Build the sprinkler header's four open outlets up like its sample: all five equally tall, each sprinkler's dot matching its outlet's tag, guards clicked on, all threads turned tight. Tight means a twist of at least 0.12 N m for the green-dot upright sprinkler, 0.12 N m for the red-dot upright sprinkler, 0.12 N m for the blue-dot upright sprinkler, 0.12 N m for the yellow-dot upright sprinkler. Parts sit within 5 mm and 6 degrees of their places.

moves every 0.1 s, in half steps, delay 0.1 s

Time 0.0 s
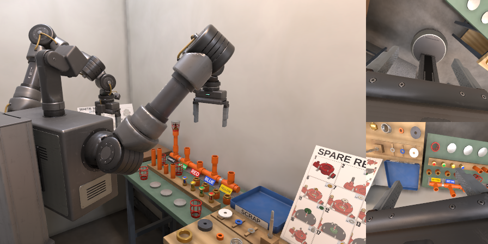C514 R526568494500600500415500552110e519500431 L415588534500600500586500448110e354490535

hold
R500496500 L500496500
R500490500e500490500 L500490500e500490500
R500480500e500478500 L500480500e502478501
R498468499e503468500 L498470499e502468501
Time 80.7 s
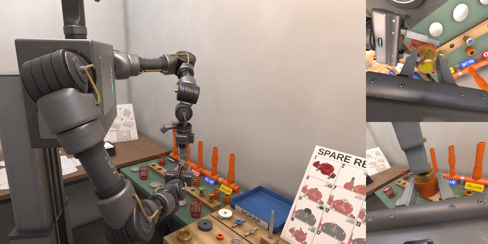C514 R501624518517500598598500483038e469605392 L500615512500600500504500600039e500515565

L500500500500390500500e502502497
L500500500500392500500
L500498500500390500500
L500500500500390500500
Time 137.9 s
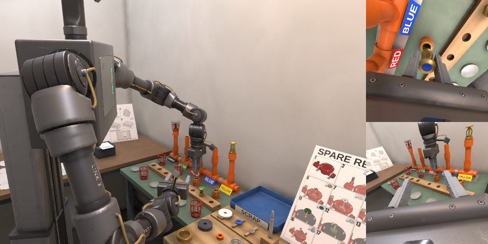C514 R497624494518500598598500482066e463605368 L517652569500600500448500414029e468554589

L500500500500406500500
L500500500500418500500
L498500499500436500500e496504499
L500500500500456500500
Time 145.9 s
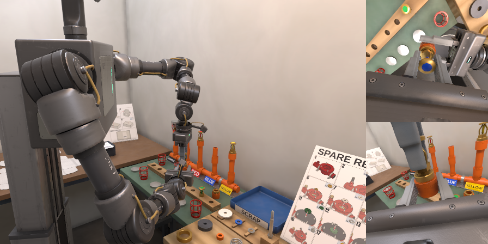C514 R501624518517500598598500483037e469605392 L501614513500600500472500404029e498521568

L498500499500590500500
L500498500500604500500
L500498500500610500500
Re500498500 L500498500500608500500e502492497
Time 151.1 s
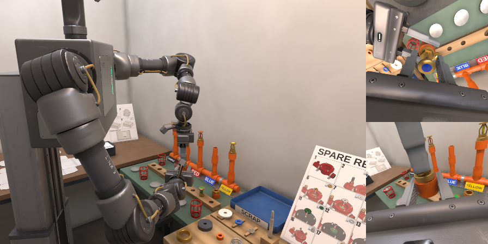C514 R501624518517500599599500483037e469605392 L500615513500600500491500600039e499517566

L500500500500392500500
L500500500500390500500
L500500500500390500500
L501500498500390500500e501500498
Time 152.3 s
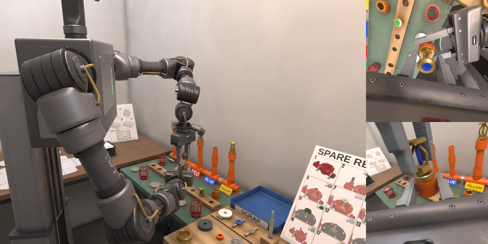C514 R501624518517500599599500483037e469604392 L500615513500600500442500418039e498520567

L500500500500436500500e500502500
L500500500500456500500
L498500499500476500500
hold
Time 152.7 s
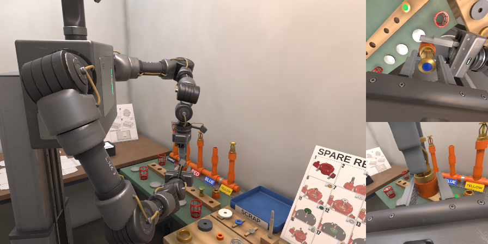C514 R501624518517500599599500483037e469605392 L500615513500600500482500402039e498521567

hold
L500500500500502500462
hold
hold
hold
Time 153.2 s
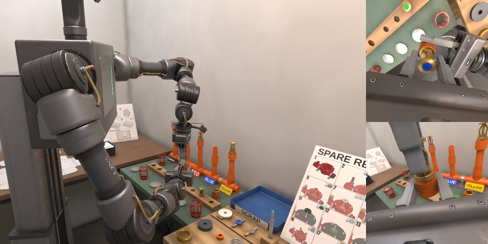C514 R501624518517500599599500483037e469605392 L500615513500600500483500402036e498521567

hold
hold
L500500500500502500500
L500500500500516500500
L500500500500534500500
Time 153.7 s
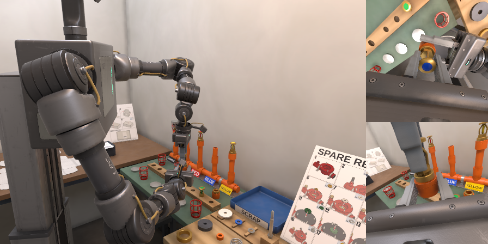C514 R501624518517500598598500483037e469605392 L500615513500600500482500402029e498521567

L498500499500554500500
L498500499500572500500e502492497
L498500499500590500500
R500498500 L500498500500604500500
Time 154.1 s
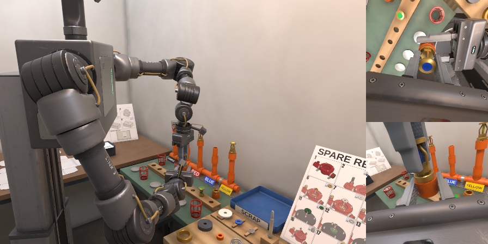C514 R501624518517500599599500483037e469605392 L500615513500600500446500416029e498521567

L500500500500610500500
L500500500500610500500e501494498
L498500499500610500500
Re502500501 L500500497500610500500e502490497
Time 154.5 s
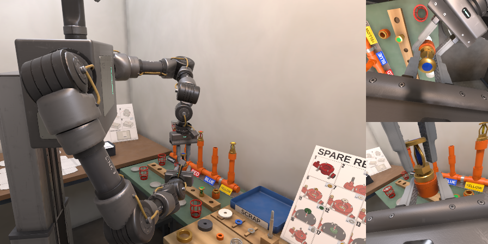C514 R501624518517500599599500483037e469605392 L500615513500600501402500479029e498520567

L500500497500610500500
L498500499500610500500
L498500499499610502500e499492502
L498500499499610502500
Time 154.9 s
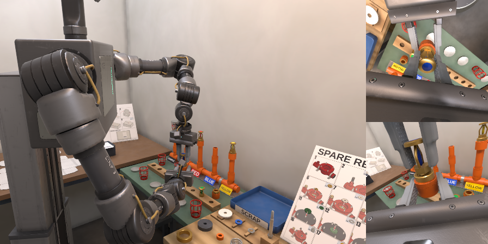C514 R501624518517500599599500483037e469605392 L500615513500600501418500558029e499518566

L498500499500610500500
L497500498500610500500
L498500499499610502500e502492501
L498500499499610502500
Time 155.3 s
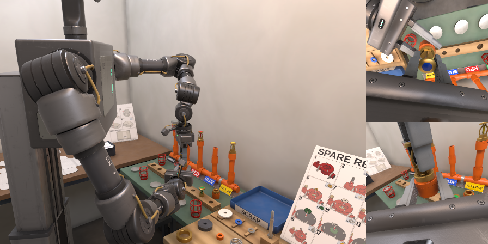C514 R501624518517500599599500483037e469605392 L500615513500600501487499599029e499517565

L497500500499610502500
L497500500499610502500
L497500500499610502500e501492498
L497500500500610500500
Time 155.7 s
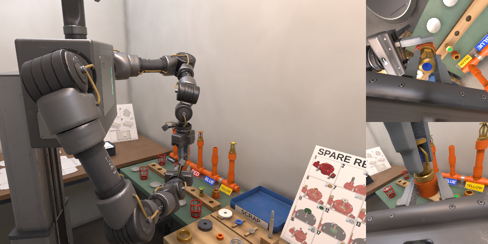C514 R501624518517501599599500483037e469605392 L500615513500600501564499577029e499516565

L497500500500610500500
L497500500499610502500
L497500500500610503500e501492498
L499500502502608501500
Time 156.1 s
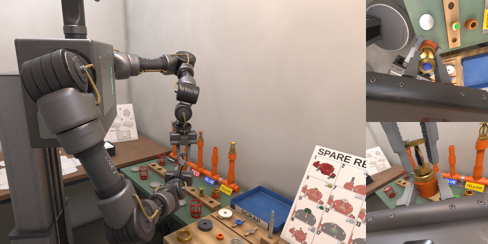C514 R501624518517501599599500483037e469605392 L500615513500600500600500505029e500515565

L498500499500610500500
L498500499500608500500e501488498
L497500500502600501500
L499500502502584501500
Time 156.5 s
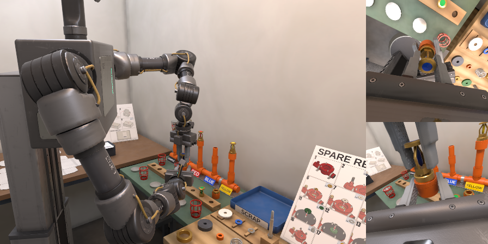C514 R501624518517501599599500483037e469605392 L500615512501600500573499431029e500513564

L500500500500564500500
L500500500500544500510
L500500500500524500500
hold
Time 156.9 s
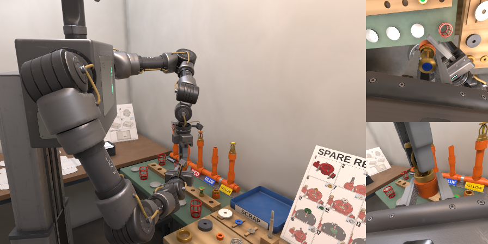C514 R501624518517500598598500483037e469605392 L500615513500600500531500405029e500512563

hold
hold
hold
L500498500500484500500
L501496498500466500500
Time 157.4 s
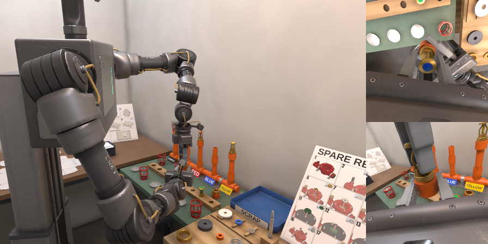C514 R501624518517500599599500483037e469605392 L500615513500600500529500404039e500512564

L501496498500444500500
L500498500500426500500
L499500502500408500500e499504502
L498500499500396500500
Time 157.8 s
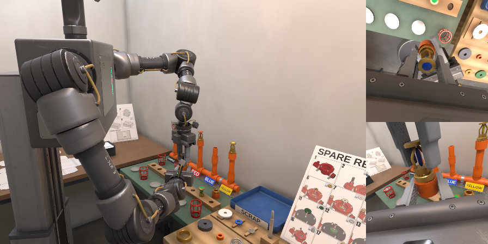C514 R501624518517500599599500483037e469605392 L500615513500600500569500428039e500513564

L498500499500392500500
L500500500500390500500e498502503
L500500500500390500500
L500500500500390500500
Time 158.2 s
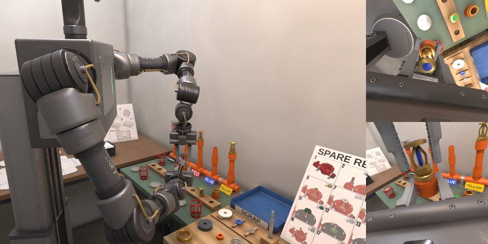C514 R501624518517500599599500483037e469605392 L500615513500600500600500500039e500514564

L500500500500392500500
L500500500498390499500e498504503
L500500500498390499500
L500500500500388500500
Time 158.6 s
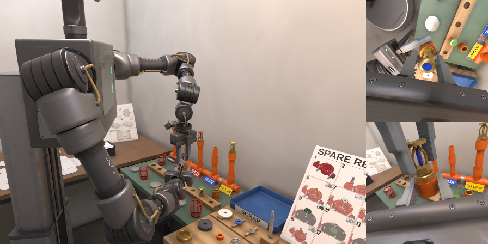C514 R501624518517500599599500483037e469605392 L500615513500600500568500573039e499515565

L498498499500390500500
L498500499500390500500e501502498
L500500500500390500500
L500500500500390500500
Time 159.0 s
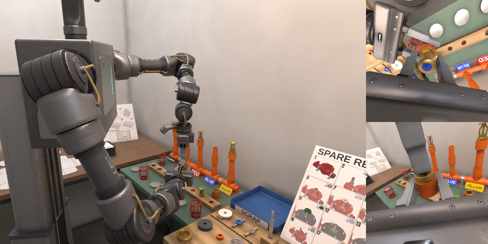C514 R501624518517500599599500483037e469605392 L500615513500600500492500600039e499517566

L498500499500390500500
L500500500500390500500e500504500
L500498500500392500500
L500500500500390500500
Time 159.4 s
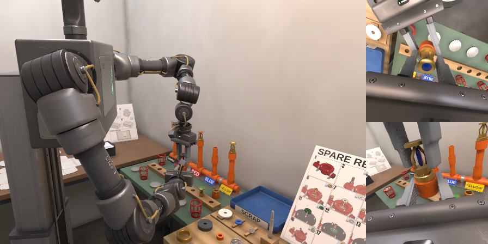C514 R501624518517500599599500483037e469605392 L500615513500600500422500562039e499518566

L498500499500390500500
L500500500500388500500e500502500
L500500500500390500500
L500500500500390500500
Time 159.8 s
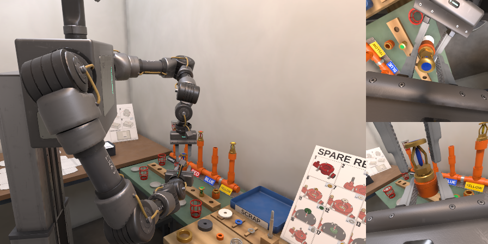C514 R501624518517500599599500483037e469605392 L500615513500600500401500485039e498519567

L500500500500390500500
L500498500500392500500e500500500
L500500500500402500500
L498500499500416500500
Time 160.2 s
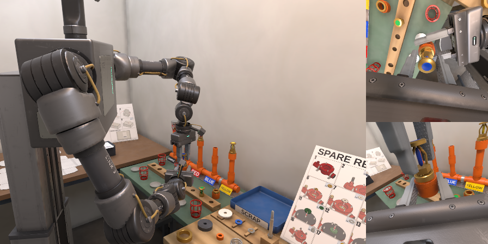C514 R501624518517500599599500483037e469605392 L500615513500600500442500418039e498520567

L500500500500436500500
L500500500500456500500
L500500500500476500500
hold
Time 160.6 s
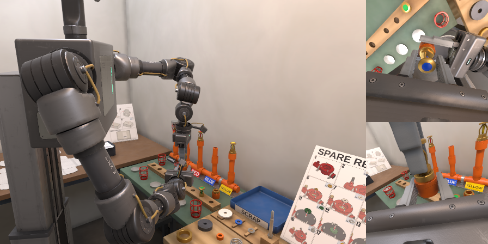C514 R501624518517500599599500483037e469605392 L500615513500600500482500402039e498521567

hold
L498500499500500500462
hold
hold
hold
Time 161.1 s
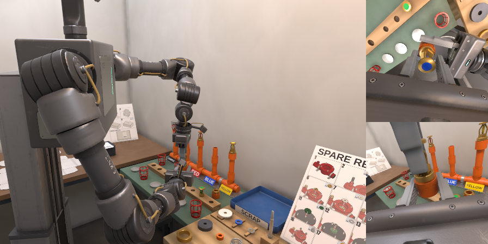C514 R501624518517500599599500483037e469605392 L500615513500600500483500401030e498522567

L500500500500504500500
L500500500500516500500
L500500500500532500500
L500500500500554500500e502490497
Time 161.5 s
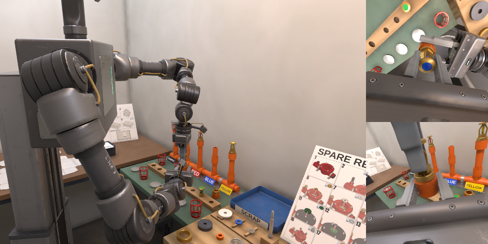C514 R501624518517500598598500483037e469605392 L500615513500600500478500402029e498522567

L500500500500572500500
L498498499500588500500
L500498497500602500500
L501500498500606500500
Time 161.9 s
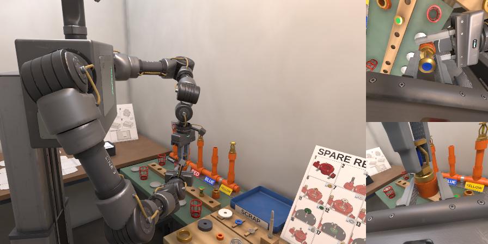C514 R501624518517500599599500483037e469605392 L500615513500600500433500426029e498520567

L500500500500606500500e501494498
L500500500498608499500
L498500499498608499500
L498500499500606500500e502490497
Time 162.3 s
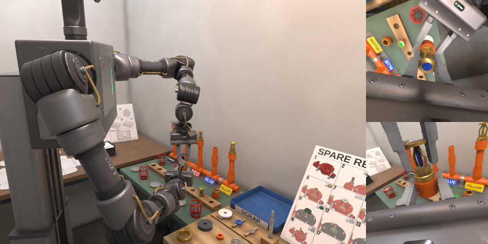C514 R501624518517500598598500483037e469605392 L500615513500600500400500496029e498519567

L500500497500606500500
L501500498500608500500
L501500498500608500500
Re500498500 L500500500498608499500e501492498
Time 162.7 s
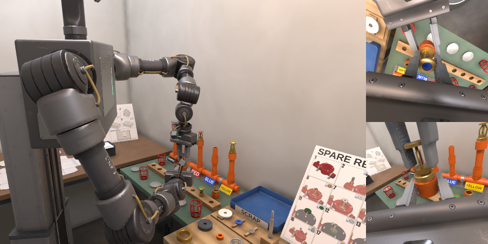C514 R501624518517500598598500483037e469605392 L500615513499600501427499569029e499518566

L498500499498608499500
L498498499498608499500
L498500499498608499500
L498500499498606499500e502494501
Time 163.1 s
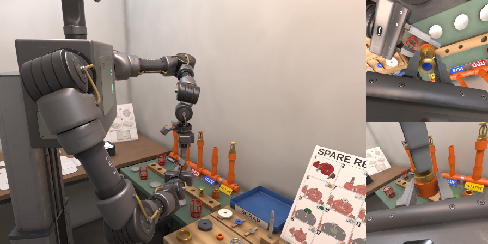C514 R501624518517501599599500483037e469605392 L500615513500600501500499600029e499517565

L498500499499606502500
L498500499499608502500
L498500499499608502500
L500498500499608502500e500490500
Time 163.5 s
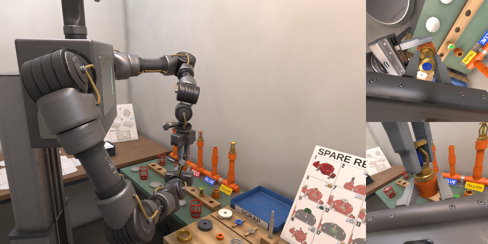C514 R501624518517501599599500483037e469605392 L500615512500600501572499570029e500516565

L500498500499608502500
L498500499500608500500
L498500499500604500500
L497500500500596500500e502492494
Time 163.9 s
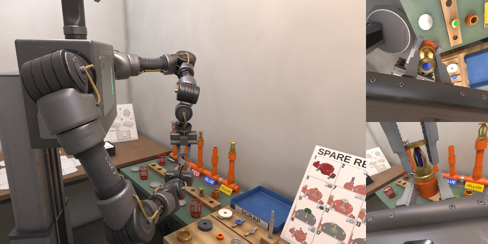C514 R501624518518500598598500482037e469605392 L500615512500600500600500497029e500514564

L499500502500582500500
L498498499500566500500
L498498499502550501500
L500500500502528501500
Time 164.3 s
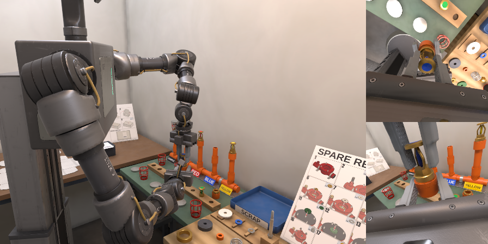C514 R501624518519500598598500481037e468606392 L500615513501600500581499441029e500513564

hold
hold
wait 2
L498498499
hold
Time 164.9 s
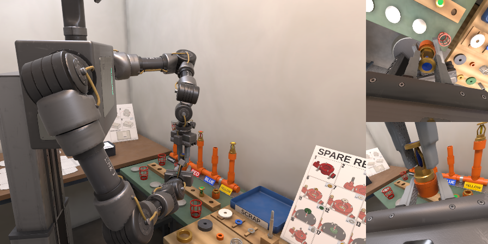C514 R501624518519500598598500481037e468606392 L500615513500600500575500433029e500513564

hold
R498500499500496500529
hold
hold
hold
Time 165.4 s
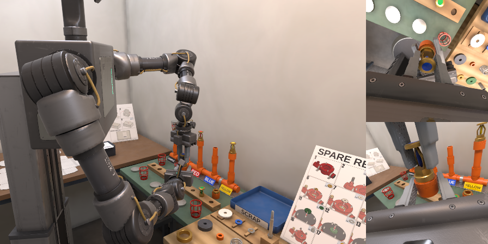C514 R501624518519500598598500481047e468606392 L500615512500600501574500433029e500513563

hold
hold
L500496500
R497500490 L499488502
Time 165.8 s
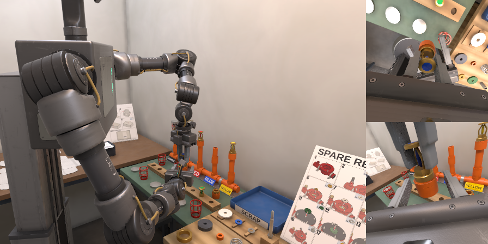C514 R501624518518500598598500482066e469606392 L500615512500600501573500432029e500513563

R496500479 L499474502
R493500462 L504454508500494500500
R490498450 L514440521500486500500
R487500440 L531442546500478500500
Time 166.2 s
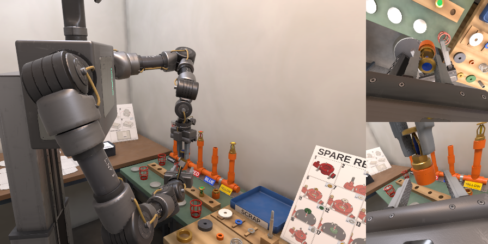C514 R501624514517500598598500483066e468606387 L501610513500600500574500433029e499508565

R486500435 L544454571500476500500e455458556
R490500440 L554470585500474500500
R491500448 L556482589500474500500
R493502460 L559490592500474500500
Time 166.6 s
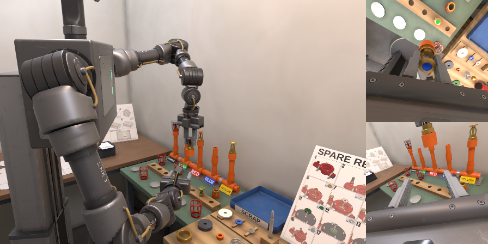C514 R498624500518500598598500482066e466605374 L509600527500600500585500447029e490500576

R496500472 L557494590500474500500
R498498486 L557498590501472498500
L557500590501474498500
L557502590501474498500
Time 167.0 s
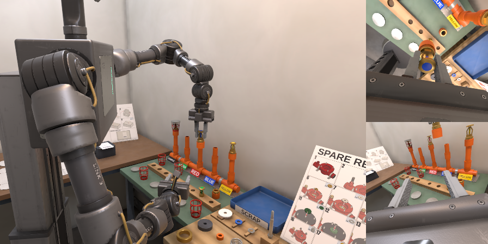C514 R497624494517500598598500483066e465604368 L522598546500600500594500465029e483500584

L557504590500474500500
L555508586502474501500e512510491
L553514580503476500500e515510486
L544520565501480498500
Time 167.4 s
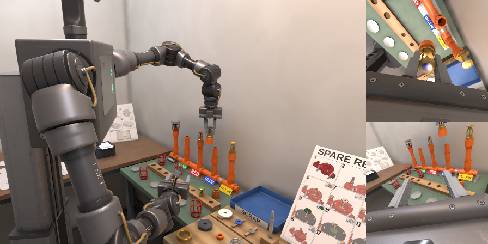C514 R497624494517500598598500483066e465604368 L534600566499600499599501484029e483503585

L530524547501484498500
L518522526501490498500
R498500499 L507518510501494498500
L502510501
